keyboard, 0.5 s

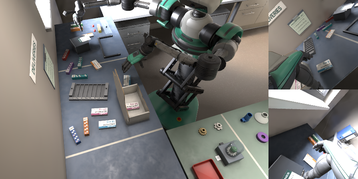R -427 785 1265, 1 100 -1, -52 1 85, 86, tips 15 -4 124, 21 97 125, 4 97 125, -13 98 122, -28 98 106. L -1 786 813, 0 100 1, 99 0 17, 96, tips 15 12 123, 21 -106 124, 4 -106 125, -12 -107 122, -28 -104 102. Base. Camera 922, 1 78 63, 100 -1 0

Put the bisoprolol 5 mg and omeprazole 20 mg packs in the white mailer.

B 51 17 -7.7
